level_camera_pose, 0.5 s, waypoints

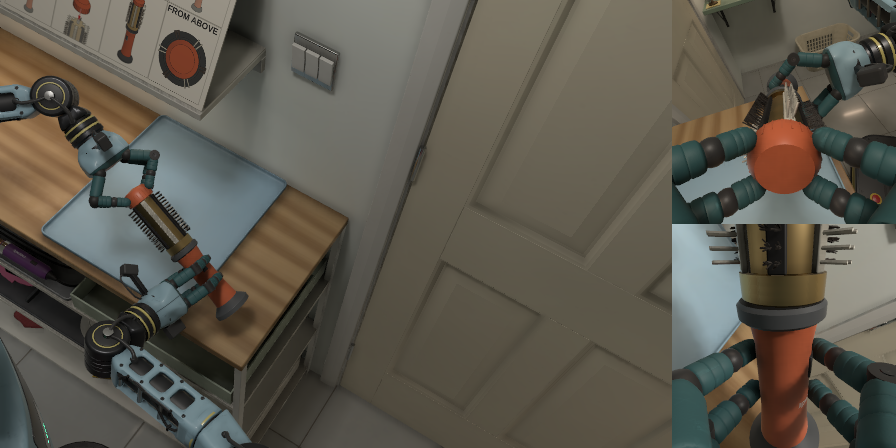R -87 1098 641, 57 23 79, 54 -83 -14, 34, tips 18 -25 130, 19 25 130, -19 24 130, -19 -24 131. L -195 1016 726, 68 51 -53, -69 18 -70, 33, tips 19 25 109, 19 -24 108, -19 -20 108, -19 21 109. Base. Camera 1213, 11 81 57, 99 -13 0
R478774410557523579554417486034t500500500i500500500m500500500r500500500 L451754431568551447431518430033t500500500i500500500m500500500r500500500 B500500500

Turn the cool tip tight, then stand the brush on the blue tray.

R478774410557523579554417486019t500532485i500454472m502455472r502545471 L451754431567551447431518430039t500504503i500496504m500492504r500508503
